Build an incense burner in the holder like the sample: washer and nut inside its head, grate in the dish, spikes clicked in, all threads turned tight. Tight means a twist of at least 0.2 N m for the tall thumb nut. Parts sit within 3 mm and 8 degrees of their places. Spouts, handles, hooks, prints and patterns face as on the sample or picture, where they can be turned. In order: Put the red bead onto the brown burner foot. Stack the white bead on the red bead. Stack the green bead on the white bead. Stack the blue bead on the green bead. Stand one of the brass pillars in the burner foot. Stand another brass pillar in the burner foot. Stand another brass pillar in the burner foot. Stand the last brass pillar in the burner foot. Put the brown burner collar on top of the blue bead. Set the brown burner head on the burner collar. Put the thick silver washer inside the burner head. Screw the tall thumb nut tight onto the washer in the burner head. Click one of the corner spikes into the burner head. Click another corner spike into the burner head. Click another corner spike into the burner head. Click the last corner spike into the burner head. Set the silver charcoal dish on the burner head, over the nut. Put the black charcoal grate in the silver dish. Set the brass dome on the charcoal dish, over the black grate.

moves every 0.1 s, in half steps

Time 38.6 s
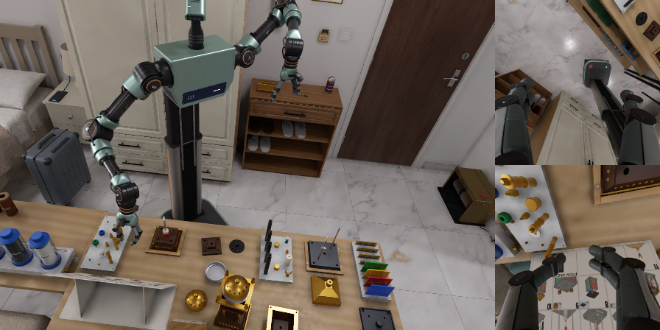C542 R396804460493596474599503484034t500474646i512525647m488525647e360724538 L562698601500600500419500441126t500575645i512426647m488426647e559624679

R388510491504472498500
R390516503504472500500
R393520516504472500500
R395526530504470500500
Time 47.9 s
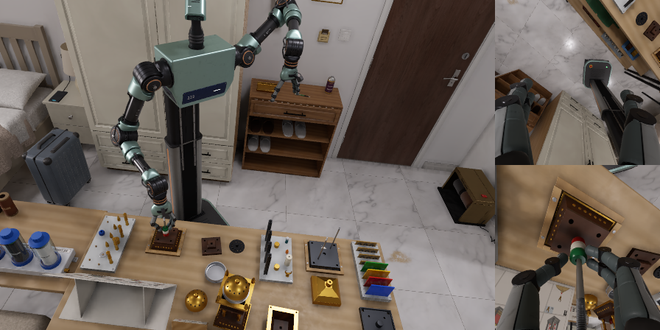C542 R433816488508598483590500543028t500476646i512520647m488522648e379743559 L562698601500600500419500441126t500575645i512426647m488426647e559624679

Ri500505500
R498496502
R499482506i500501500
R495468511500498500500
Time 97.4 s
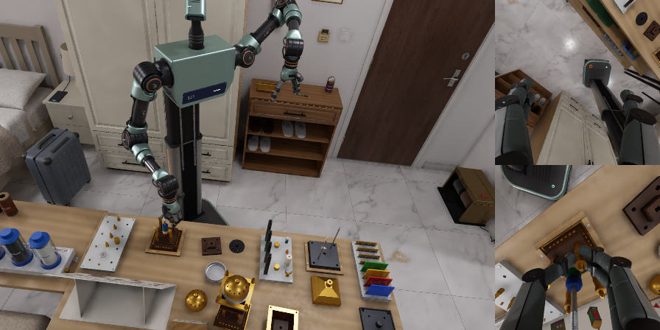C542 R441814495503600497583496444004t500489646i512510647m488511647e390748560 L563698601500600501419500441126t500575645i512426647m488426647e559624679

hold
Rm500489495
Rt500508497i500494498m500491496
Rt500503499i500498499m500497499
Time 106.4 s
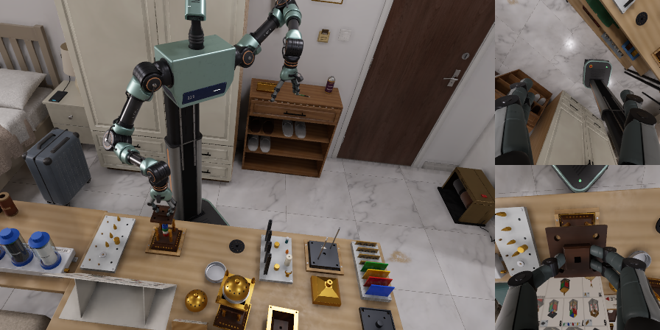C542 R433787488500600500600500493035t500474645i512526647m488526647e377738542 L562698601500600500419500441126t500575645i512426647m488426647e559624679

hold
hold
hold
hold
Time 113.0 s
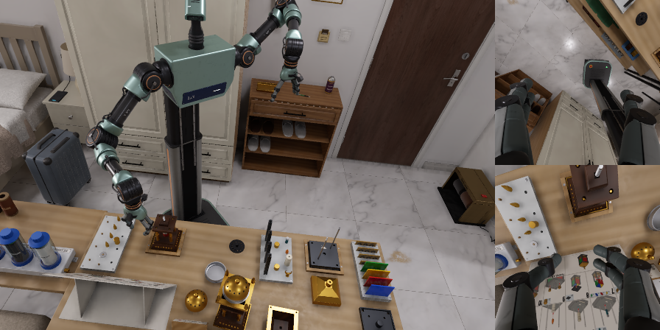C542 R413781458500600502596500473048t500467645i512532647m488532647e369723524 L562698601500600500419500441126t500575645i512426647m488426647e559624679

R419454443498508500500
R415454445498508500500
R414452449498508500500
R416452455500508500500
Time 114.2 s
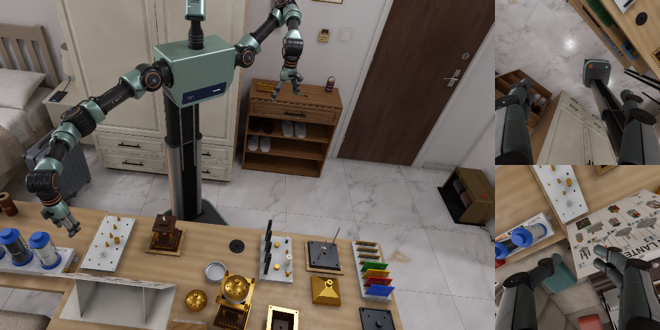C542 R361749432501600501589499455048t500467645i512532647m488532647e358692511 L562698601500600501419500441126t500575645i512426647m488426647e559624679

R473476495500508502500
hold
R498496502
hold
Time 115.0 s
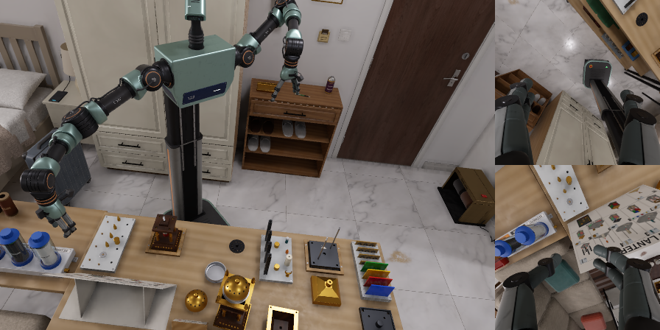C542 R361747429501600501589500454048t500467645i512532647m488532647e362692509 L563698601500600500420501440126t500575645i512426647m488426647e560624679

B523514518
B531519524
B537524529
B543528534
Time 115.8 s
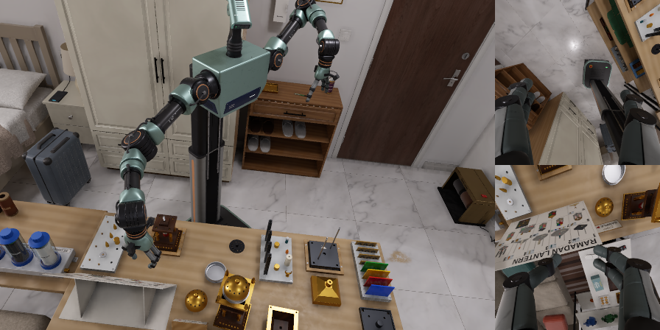C542 R443747402500600501596500472048t500467645i512532647m488532647e422692482 L606698611500600501433500425126t500575645i512426647m488426647e585624686

B559539548
B559539548
B558539547
B555537544
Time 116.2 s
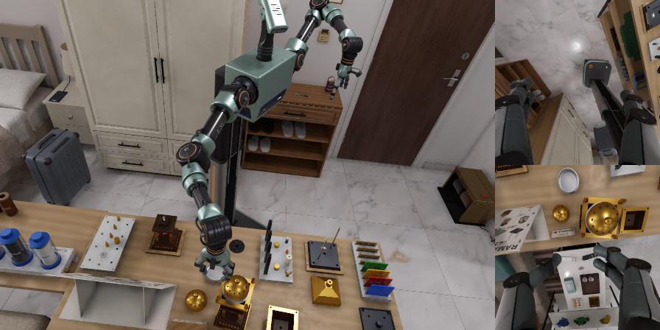C542 R502747394500600501599500486048t500467645i512532647m488532647e469692470 L635699623500600501445500417126t500575645i512426647m488426647e602624695

B554535543
B550532540
B545529537
B540526532
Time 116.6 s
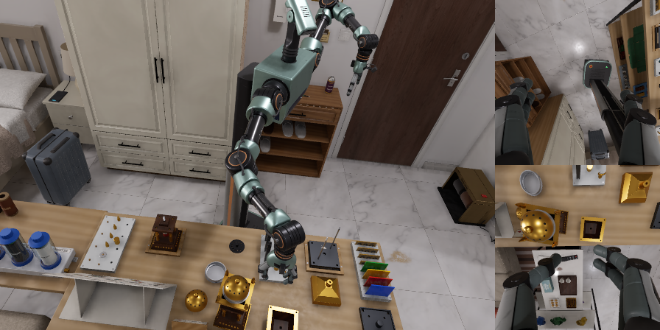C542 R551747393500600501600500498048t500467645i512532647m488532647e511691464 L655698637500600500455500411126t500575645i512426647m488426647e616624704

B534522527
B527516521
B520512516
B511507509
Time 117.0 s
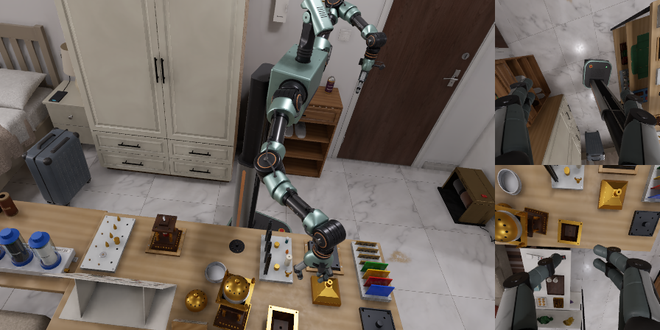C542 R576747395499600501600501503048t500467645i512532647m488532647e534691463 L666699644499600500460500408126t500575645i512426647m488426647e623625710

hold
hold
hold
hold
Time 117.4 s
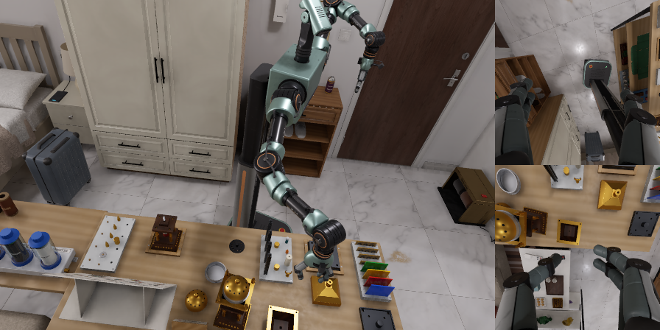C542 R574747395500600501600500504048t500467645i512532647m488532647e536691464 L664698644500600500460500408126t500575645i512426647m488426647e623625711

hold
hold
hold
hold
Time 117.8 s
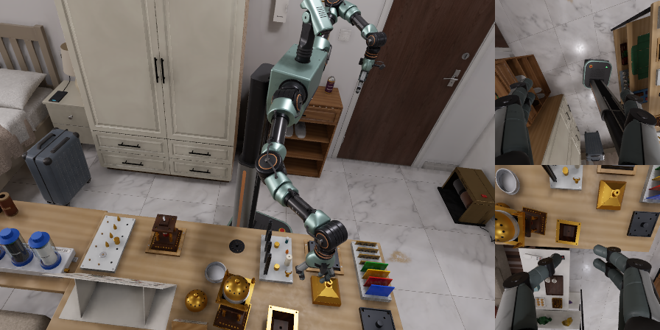C542 R576747395500600501600500504048t500467645i512532647m488532647e537692464 L666699644499600501460500408126t500575645i512426647m488426647e624624710

hold
hold
L496500502
R500504502e502508500 L500506502e502504498
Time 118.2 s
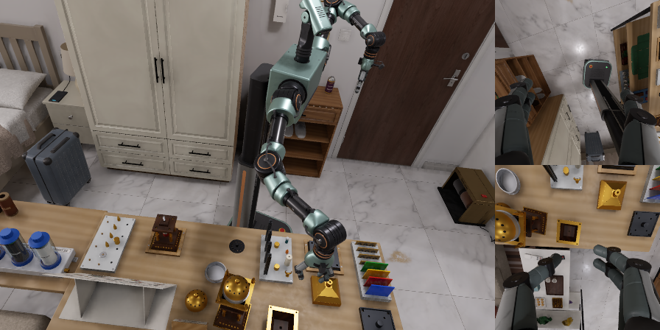C542 R575747395500600501600500504048t500467645i512532647m488532647e537692464 L665698644500600500460500408126t500575645i512426647m488426647e624624710

R502514504e502518500 L502516504e500514498
R500524504e500528500 L500524504e500524498
R498530504e500534500 L498532504e498532498
R496538502e500542500 L496540504e500542500
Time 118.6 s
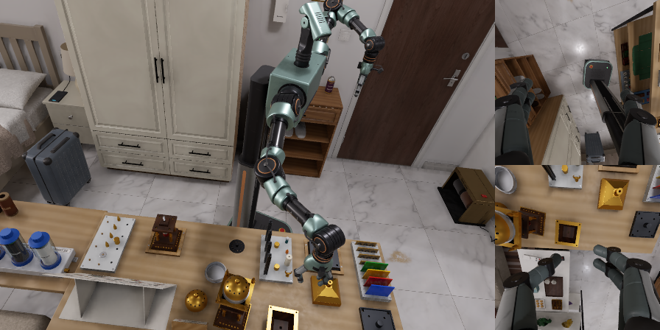C542 R576754395500600501600500504048t500467645i512532647m488532647e537697464 L666705644500600501460500408126t500575645i512426647m488426647e624629710

R496546502e502548500 L496548502e504552504
R498550502e504548502 L496552502e509554505
R500550504e504548502 L498552504e509552505
R500542504e502544500 L500544504e504546502
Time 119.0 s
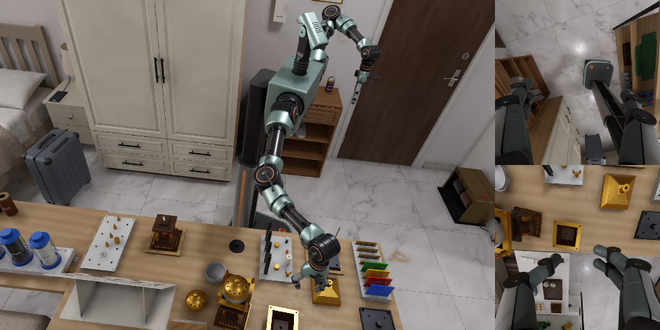C542 R576765395500600501600500504048t500467645i512532647m488532647e537707464 L666716644500600501460500408126t500575645i512426647m488426647e625640711

R498536502e500540500 L498538504e498538498
R496536502e500540500 L496538502e498536498
R496536502e500540500 L496538502e498536498
R498538502e502542500 L498540504e500540498
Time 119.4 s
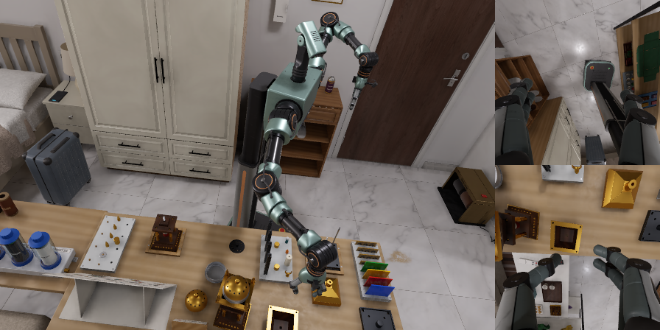C542 R575773395500600501600500504048t500467645i512532647m488532647e537716464 L665724644500600501460500408126t500575645i512426647m488426647e625649711

R498540502e502544500 L500542504e502542500
R498538504e502542500 L500540504e500540500
R498540504e500542500 L498542502e500542500
R498538502e500542500 L496540502e498540498
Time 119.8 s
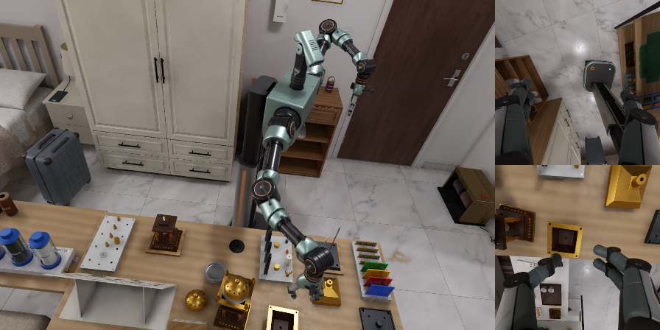C542 R576782395500600501600500504048t500467645i512532647m488532647e537725464 L666734644500600500460500408126t500575645i512426647m488426647e625659711

R498538502e502542500 L496540502e500540498
R498536502e502542500 L498538504e498538498
R498542502e502544500 L498542504e500542500
R498540502e502544500 L500540504e500540500
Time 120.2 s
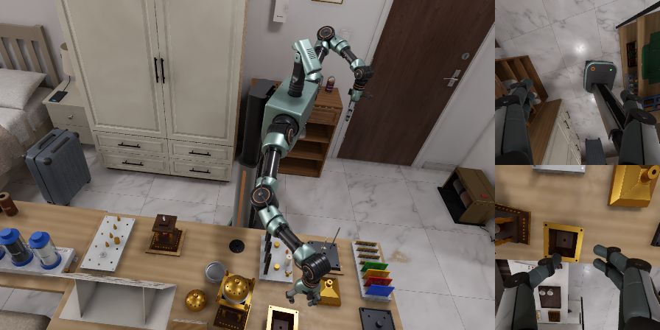C542 R575792395500600501600500504048t500467645i512532647m488532647e537734464 L665743644500600501460500408126t500575645i512426647m488426647e625668711

R500538504e502542500 L498540502e500538498
R498538502e500542500 L498540502e500540498
R498538502e500542500 L498540502e500540498
R498540502e500544500 L498542504e500542498
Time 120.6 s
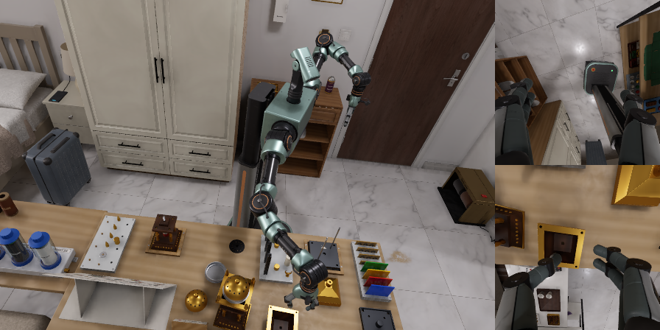C542 R576800395500600501600500504048t500467645i512532647m488532647e537743464 L665752644500600500460500408126t500575645i512426647m488426647e625676711

R498540502e502544500 L498542504e500542498
R498536502e500542500 L498540502e498538498
R498530504e500538500 L498532502e493530495
R498522502e500532498 L498524504e491522493
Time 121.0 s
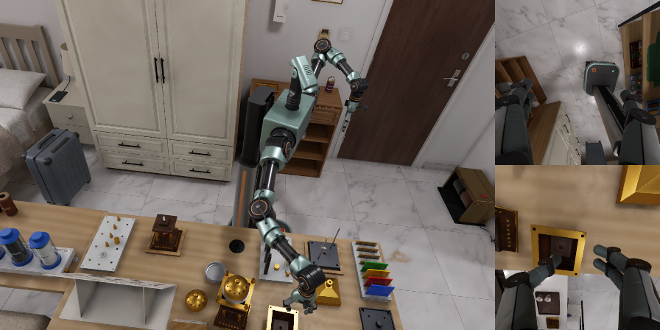C542 R575808395500600501600500504048t500467645i512532647m488532647e537752464 L666760644500600501460500408126t500575645i512426647m488426647e624685710

R498512502e500520500 L498512504e495512494
L498504502
hold
hold
hold
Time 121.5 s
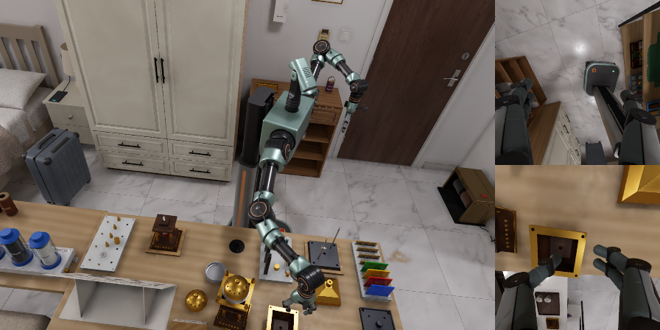C542 R575809395500600501600500504048t500467645i512532647m488532647e537754464 L666761644500600500460500408126t500575645i512426647m488426647e623686710

hold
R490506497500504500500t500494500i500506500m500506500
R479512492500508500500t500486500i500514500m500514500
R471514489500512500500t500478500i500522500m500522500
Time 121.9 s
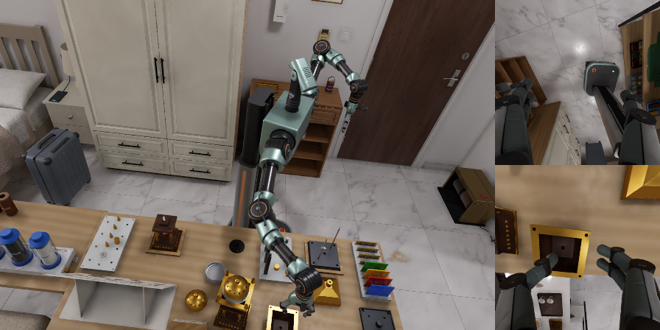C542 R573811393500600501600500500065t500458646i512540647m488540647e537754464 L666761644500600500460500408126t500575645i512426647m488426647e624686710

R466516486498516500500t500475500i500526500m500526500
R466520484498518500500t500473500i500526500m500527500
R464522484498516500500t500481500m500518500
R470522487498512500500t500490500i500513499m500512499
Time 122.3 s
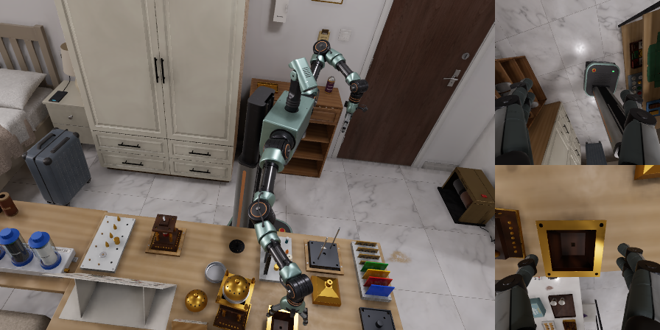C542 R565816390500600500599500488124t500429646i512569647m488570647e537755464 L665761644500600500460500408126t500575645i512426647m488426647e624686710

R479518492500508500500t500494499
R489510495500506500500t500497500
hold
R498498502
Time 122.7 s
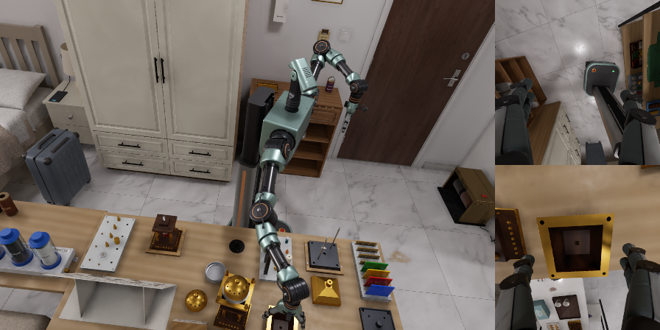C542 R564818388500600500599500484126t500425646i512574646m488574647e539756464 L666761644500600500460500408126t500575645i512426647m488426647e624686710

hold
hold
hold
hold
R500496504
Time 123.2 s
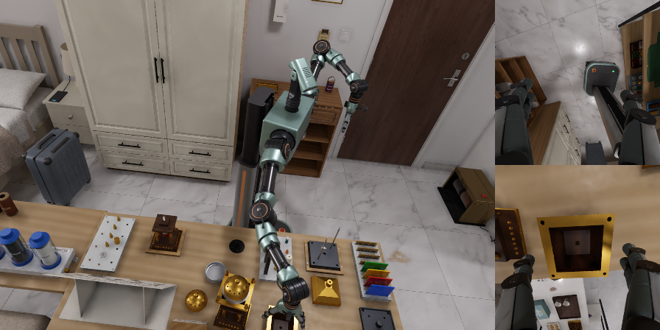C542 R564818389500600500599500484126t500425646i512574646m488574647e538756464 L665761644500600500460500408126t500575645i512426647m488426647e624686710

hold
hold
hold
R498512502
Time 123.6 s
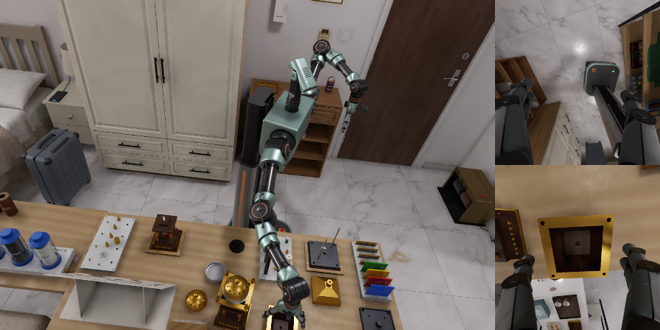C542 R564818389500600500599500484126t500425646i512574646m488574647e538756464 L665761644500600500460500408126t500575645i512426647m488426647e624686710

R498526502
R498532502
R498526502
R498516502
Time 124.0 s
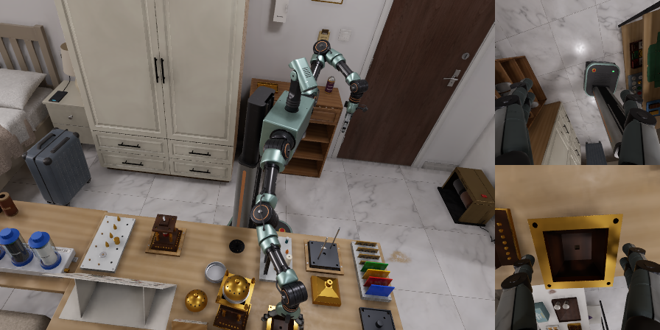C542 R564825389500600500599500484126t500425646i512574646m488574647e540759464 L666761644500600501460500408126t500575645i512426647m488426647e624686710

R498504502498498500500
hold
hold
R498498502t500504499i500495500m500496500
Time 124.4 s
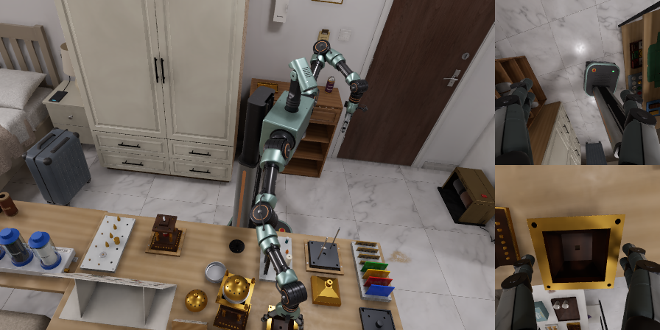C542 R564825389500600500599500485126t500425646i512574646m488574647e540759464 L665761644500600500460500408126t500575645i512426647m488426647e624686710

Rt500505499i500494500m500495500
Ri500495500m500495500
Rt500504500i500495500m500496500
Rt500504500i500495500m500496500
Rt500504500i500499500m500496500
R498498502t500500501i500499500m500501500
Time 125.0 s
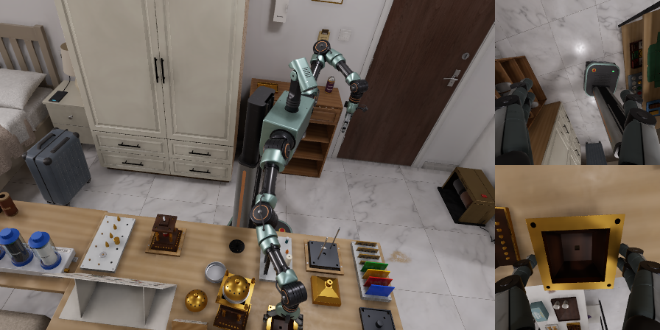C542 R564825389500600500599500485118t500432645i512567646m488566647e540759465 L665761644500600501460500408126t500575645i512426647m488426647e624686710

Rt500506503i500494502m500496502
Rt500513504i500488503m500490503
Rt500518503i500484503m500485503
hold
R500496502t500518502
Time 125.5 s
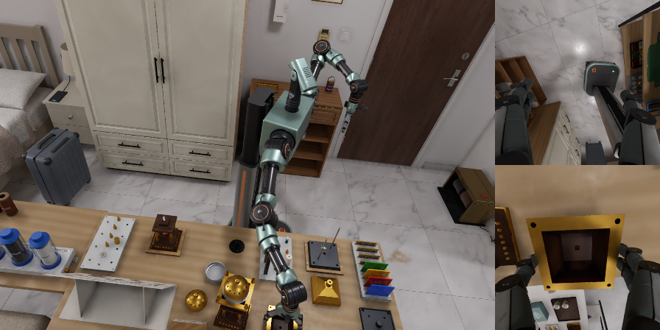C542 R563825389500600500599500485115t500433646i512565647m488565648e540759465 L665761644500600500460500408126t500575645i512426647m488426647e624686710

R502486504m500487502
R509472509
R524458519t500517503
R544452531
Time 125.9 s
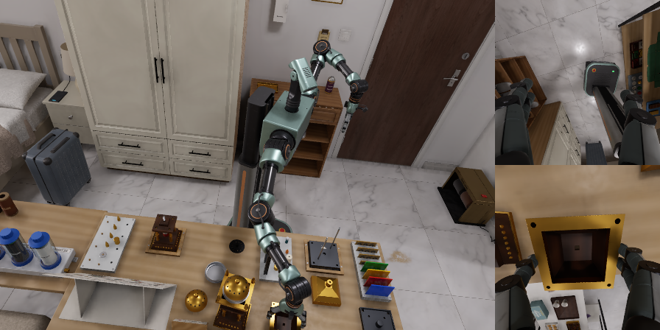C542 R568820391500600500599500485115t500433646i512565647m488565647e537757464 L665761644500600501460500408126t500575645i512426647m488426647e624686710

R561450543
R570448548
R572450548
R565452543
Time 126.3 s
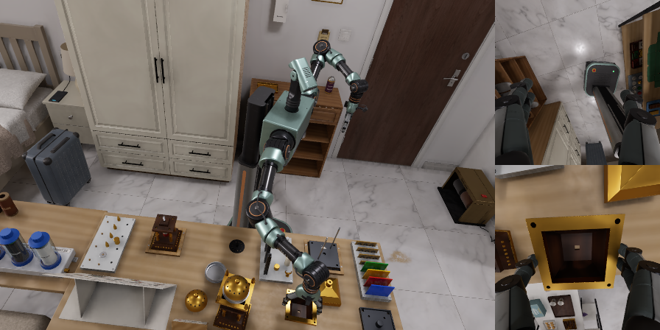C542 R582810400499600499599501485115t500433646i512565647m488565647e534754464 L666761644500600501460500408126t500575645i512426647m488426647e624686710

R548466533
R533476524
R515486512
R503492506
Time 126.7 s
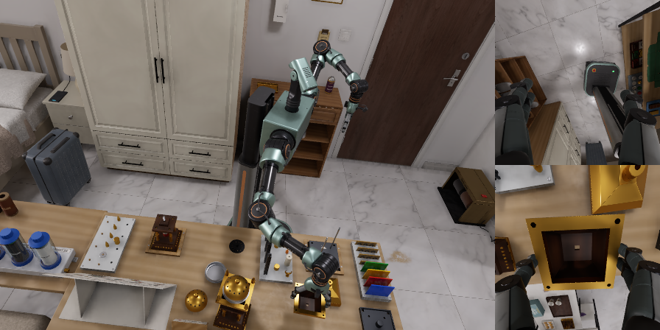C542 R589806404500600500599500485115t500433646i512565647m488565647e537756464 L666761644500600501460500408126t500575645i512426647m488426647e624686710

hold
hold
hold
R498492502 L498494504
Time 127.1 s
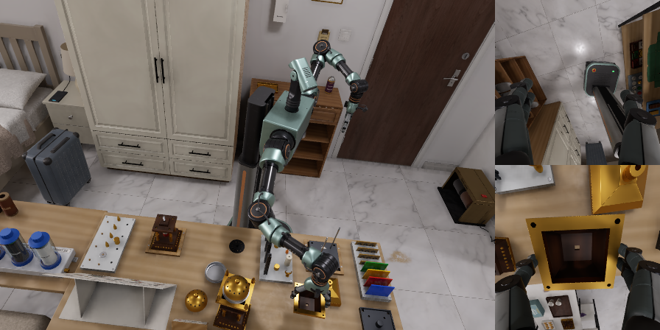C542 R588806404500600500599500485115t500433646i512565647m488565647e537756464 L665761644500600500460500408126t500575645i512426647m488426647e624686710

R498482502e500486500 L498486504e500486500
R498472502e500474500 L498476504e502474500
R498464502e502466500 L498468502e504464500
R498458504e502462500 L498460502e502458498
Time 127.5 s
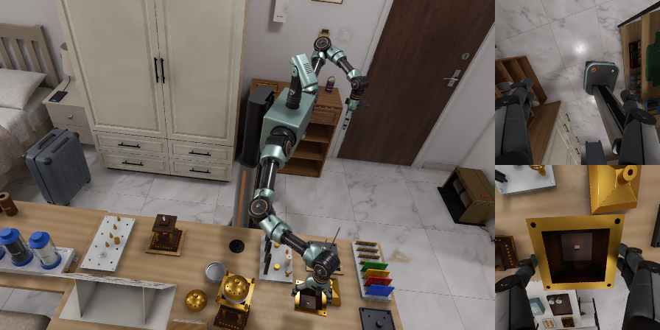C542 R588800404500600500599500485115t500433646i512565647m488565647e537751464 L665755644500600500460500408126t500575645i512426647m488426647e623682710

R498448502e500456500 L498452504e496450496
R498440502e500454498 L498444504e489442491
R498446502e502456500 L498448504e493446493
R498454504e502458500 L498456502e500456498
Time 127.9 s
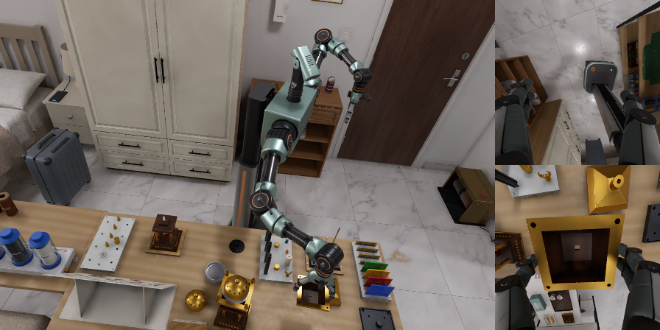C542 R588789404500600500599500485115t500433646i512565647m488565647e536741464 L665744644500600501460501408126t500575645i512426647m488426647e622671709

R498456504e500458500 L498460502e502458500
R500452504e500458500 L498458504e500456498
R498456502e502462500 L498460504e502460500
R498454502e502460500 L498456504e500456498
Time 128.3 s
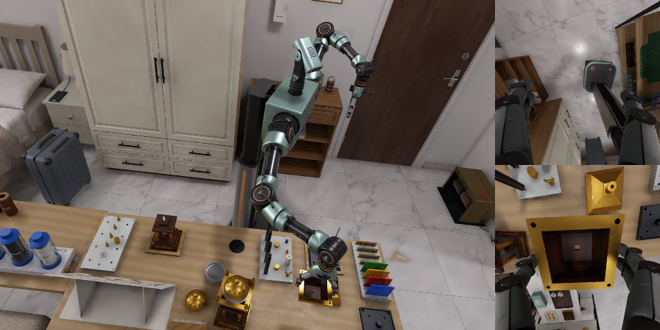C542 R588780404500600500599500485115t500433646i512565647m488565647e536732464 L666735644500600500460500408126t500575645i512426647m488426647e622662709

R498458502e502460500 L498460504e502458500
R498454504e500458500 L498458504e502458500
R498454504e500458500 L498458504e502458500
R498454504e502458500 L498458504e500456498
